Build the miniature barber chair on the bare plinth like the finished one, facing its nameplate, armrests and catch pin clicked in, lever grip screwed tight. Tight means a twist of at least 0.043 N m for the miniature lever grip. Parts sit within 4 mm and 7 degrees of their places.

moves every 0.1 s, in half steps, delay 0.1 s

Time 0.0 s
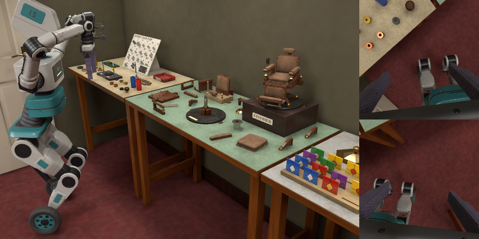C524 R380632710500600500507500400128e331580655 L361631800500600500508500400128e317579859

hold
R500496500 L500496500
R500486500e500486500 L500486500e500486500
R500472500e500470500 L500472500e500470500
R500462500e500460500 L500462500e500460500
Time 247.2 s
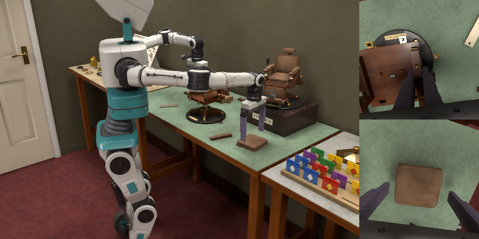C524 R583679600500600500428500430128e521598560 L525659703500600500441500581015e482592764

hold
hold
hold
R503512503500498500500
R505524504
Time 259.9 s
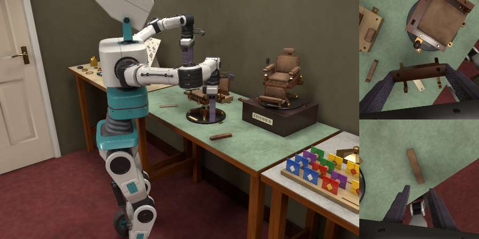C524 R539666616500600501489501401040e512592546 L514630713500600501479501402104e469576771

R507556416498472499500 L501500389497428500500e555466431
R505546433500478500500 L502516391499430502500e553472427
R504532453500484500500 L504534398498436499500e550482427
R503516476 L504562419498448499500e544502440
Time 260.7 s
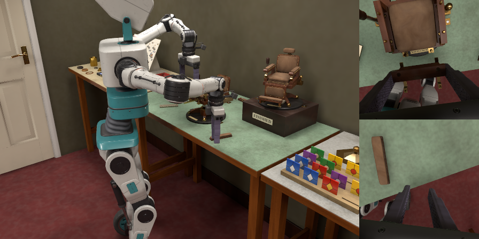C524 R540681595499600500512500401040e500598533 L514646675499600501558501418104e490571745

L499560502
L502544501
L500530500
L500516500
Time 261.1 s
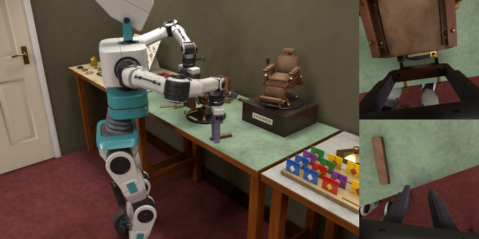C524 R540681595500600500512500401040e501598534 L514660675499600500558501418104e492578745

hold
L500500500500498500500
hold
hold
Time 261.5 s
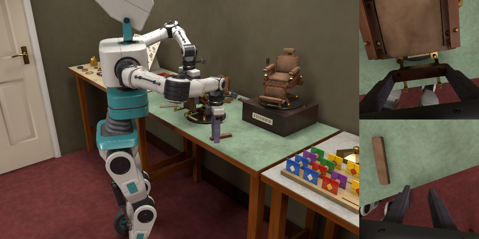C524 R540681595500600500512500401040e501598534 L514662675499600500558501419104e493579745

L502498501
L505498504
L506500505500502500500
L508502507
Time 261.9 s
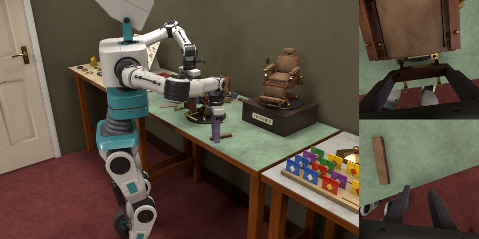C524 R540681595500600500512500401040e501598534 L514662675500600500558501419104e493579745

L509502508
L510500506
L510500506e498494499
L508500507
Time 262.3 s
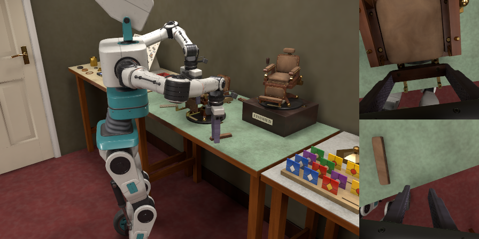C524 R540681595500600500512500401040e501598534 L516662677499600500558501418104e492579746

L508502507
L506504505
L503508503500502500500
L502510501
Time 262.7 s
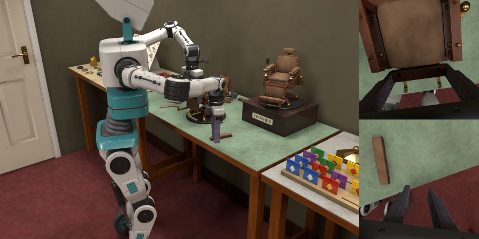C524 R540681595500600500512500401040e501598534 L518663678499600500558501418104e492579746

L500510500
L500510500
L500512500
L500512500
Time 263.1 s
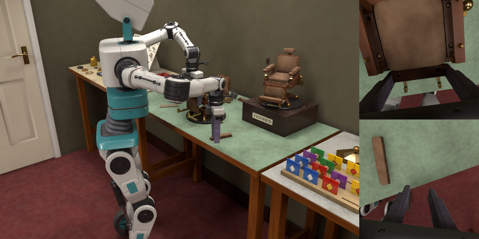C524 R540681595500600500512500401040e501598534 L518665678499600500557501418104e492580746

L500510500
hold
hold
hold
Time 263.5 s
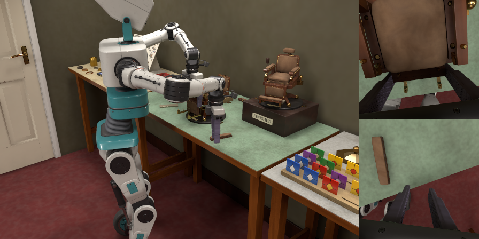C524 R540681595500600500512500401040e501598534 L518667678500600500557501418104e493581746

L500500500500500500518
hold
hold
hold
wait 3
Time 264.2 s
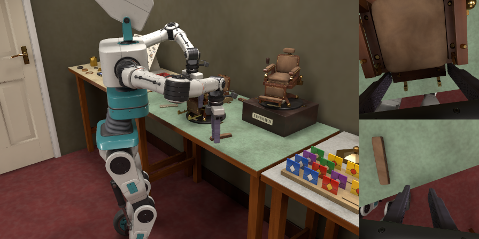C524 R540681595500600500512500401040e501598534 L518667678500600500557501418122e493581746

hold
L500486500
L500468500
L500454500
L500444500
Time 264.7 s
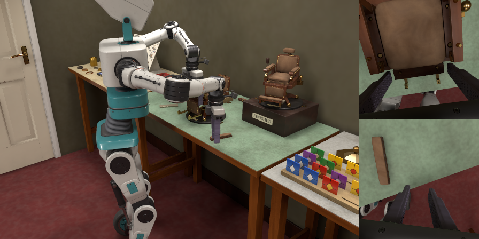C524 R540681595500600500512500401040e501598534 L518663678500600500557501418122e492580747

L500436500
L499430504e485464502
L492426522500496500500e473460519
L482426545500492500500
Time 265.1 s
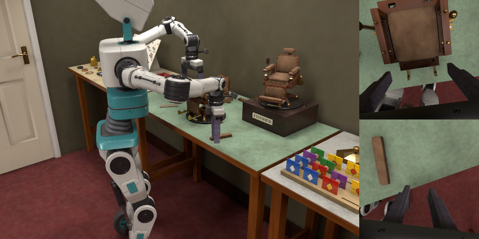C524 R540681595499600500512500401040e501598534 L517648679500600500557500418122e490574747

R500500500 L469452572500490500500
L462482589500488500503
L460498598502486501500
L459502599502486501500
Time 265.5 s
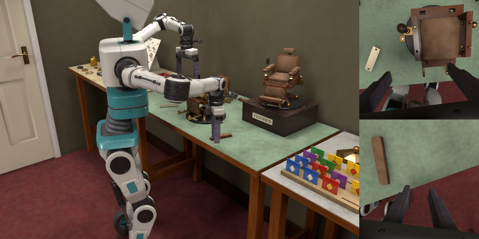C524 R541681595500600500512500401040e501598534 L511639695500600500564500423122e478570760

L459504599502486501500e415520570
L460504598502486501500e411522563
L460506598502486501500e409528556
L460506598502486501504
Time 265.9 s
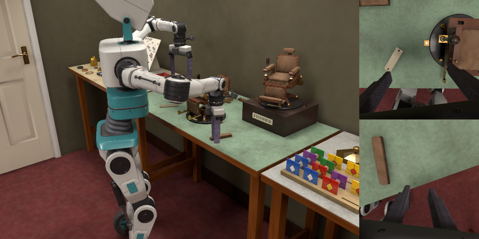C524 R540681595499600500512500401040e500598534 L502640717500600500572500430122e460575776

L459506599502486501500
L459506599502486501500
L460506598502486501500
L460506598502486501500
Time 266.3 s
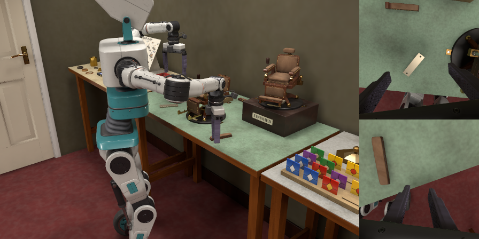C524 R541681595500600500512500401040e500598534 L493641739500600499579500439126e439584786

L461506599503486500500
L460506601503486500500
L460506601502486501500
L460506601502486501500
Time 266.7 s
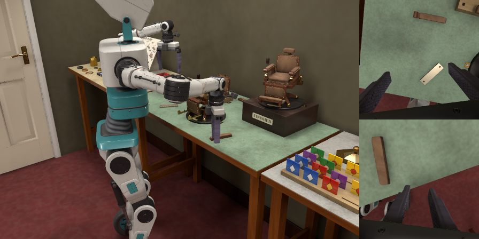C524 R540681595500600500512500401040e500598534 L484643760500600499585499447126e419595788

L460506601502486501500
L460506601503486500500e454532486
L461506599503486500500e465532488
L461504599502486501500
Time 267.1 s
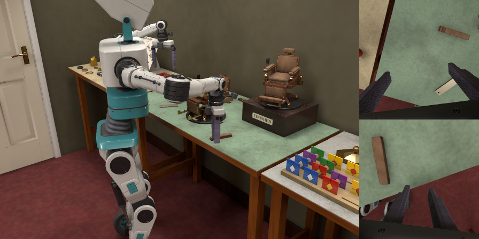C524 R541681595500600500512500401040e500598534 L476644782501600499590499457126e406603786

L460504601502486501500
L460506601504486501500
L460506601504486501500
L462504602503486500500
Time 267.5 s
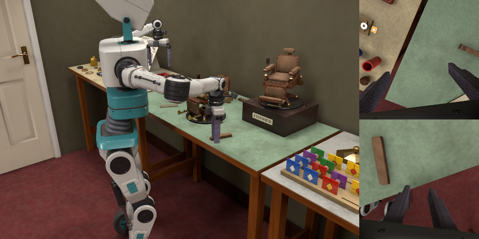C524 R541681595500600500512500401040e501598534 L467646803500600499594500466126e401607784

L462504602503486500500
L461506599502486501500
L470504580502488501500
L481502558504492501500
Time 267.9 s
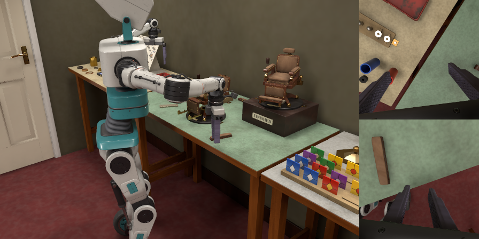C524 R540681595500600500512500401040e501598534 L458647824500600498597499476126e401606784

L491500532
hold
hold
hold
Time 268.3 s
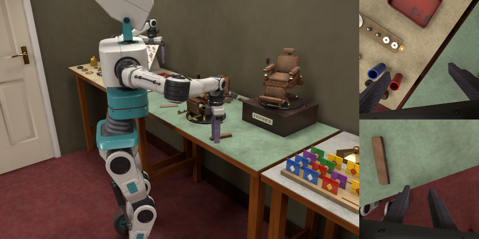C524 R541681595500600500512500401040e501598534 L456647830500600500598500478126e402605784

L502500501
hold
B500500497
B500500489
B500500477
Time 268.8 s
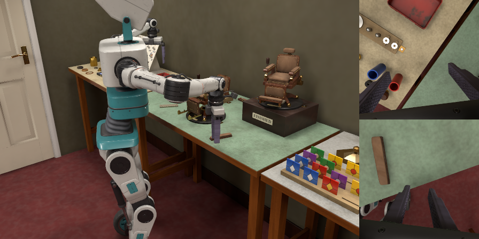C524 R540681595500600500512500401040e500598533 L457647830500600500598500478126e402605784

L503498500 B500500465
R500500497 B500500455
L503500500 B500500446
L501500498 B500500438
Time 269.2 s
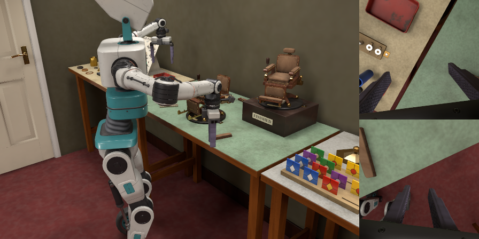C524 R534681584500600500502500400040e488598527 L475647826500600500595500469126e416604786

L501500498 B500500431
R498500499 B500500427
L501500498 B500500424
B500500424
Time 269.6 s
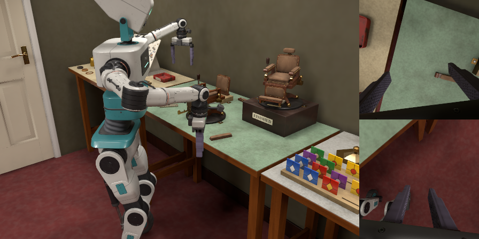C524 R519680563500600500482500402040e462598516 L510647812500600500587500450126e444604785

B500500425
B500500429
B500500434
B500500441
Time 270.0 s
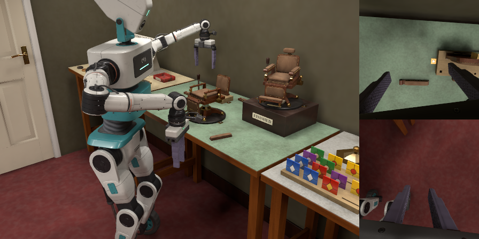C524 R496680544500600500460500408040e430598512 L545647788500600500573501432126e475604777

L499500502 B500500449
R502500501 B500500459
B500500470
L500500503 B500500482
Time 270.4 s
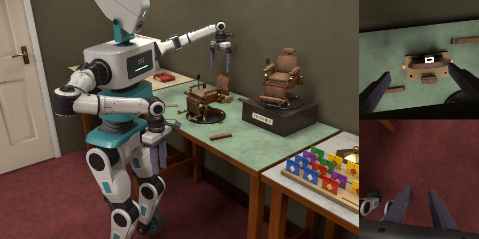C524 R479680534500600500446500416040e408598513 L566647767500600501561501421126e495604768

R502500501 L499500504
L497500503
hold
hold
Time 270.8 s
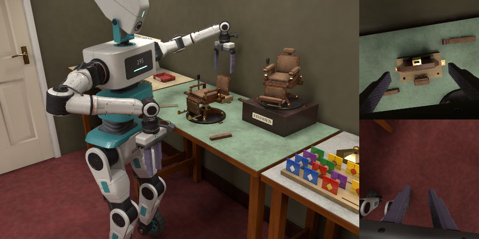C524 R475680533500600500443500418040e404598513 L569647764500600501558501419126e498604766

hold
L497514500
L493526502
L493520502
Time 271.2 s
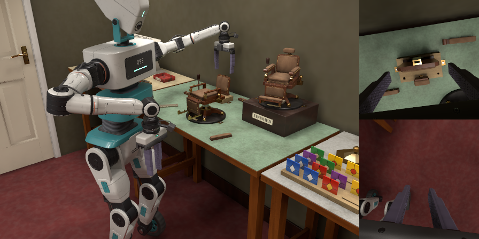C524 R475681533500600500443500418040e404598513 L569648763500600500558500419126e498605766

hold
hold
L500512500
L500524500
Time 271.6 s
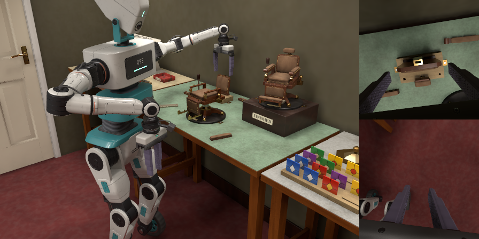C524 R475681533500600500443500418040e404598513 L568651764500600500558500419126e496605767

L500536500
L500542500
L500538500
L500528500
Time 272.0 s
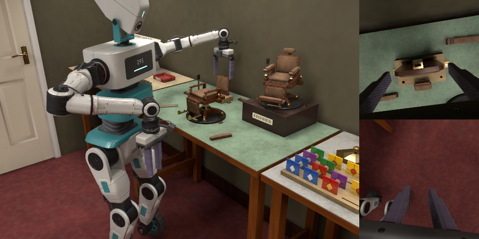C524 R475680533500600500443500418040e404598513 L568658764500600501558501419126e495606767

L500516500
L500508500
hold
hold
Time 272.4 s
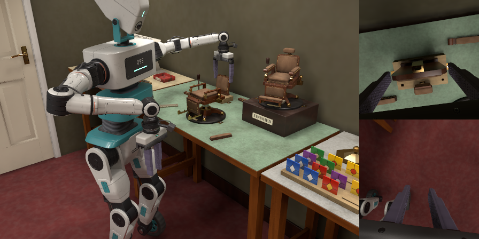C524 R475680533500600500443500418040e404598513 L568662764500600500558500419126e494606767

L500500500500500500460
L500500500499500502460
L500500500499500502460
hold
L500500500501500498460
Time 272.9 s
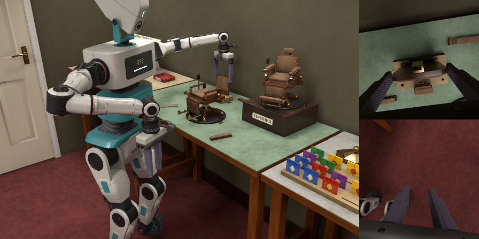C524 R475680533500600500443500418040e404598513 L568662764499600500558500419111e494606767

L500500500501500498490
L502500501500498500490
L502500501500500500490
L500500500500500500500
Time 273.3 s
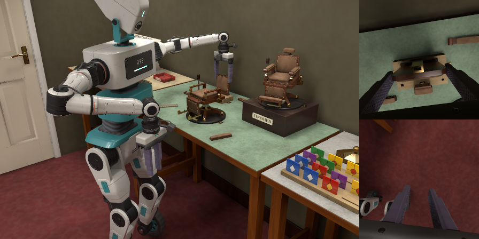C524 R475680533500600500443500418040e404598513 L568662764500600500559500419111e494606767

L500500500
hold
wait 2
L500490500
L500480500
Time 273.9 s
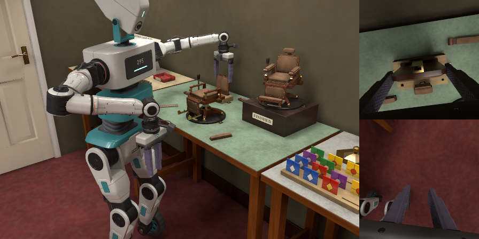C524 R475680533500600500443500418040e404598513 L568662764499600500559500419111e494606767

L500468500
L498460496
L494444473
L488430450e512500495
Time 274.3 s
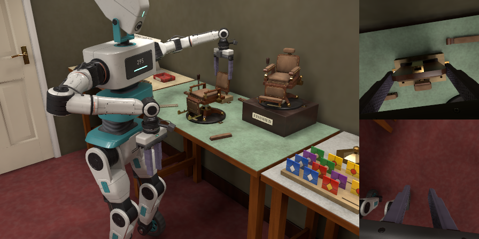C524 R475680533500600500443500418040e404598513 L568656763500600500559500419111e495605767

L481432430e512502495
L476442421
L476450418e513478498
L477454417e511466499
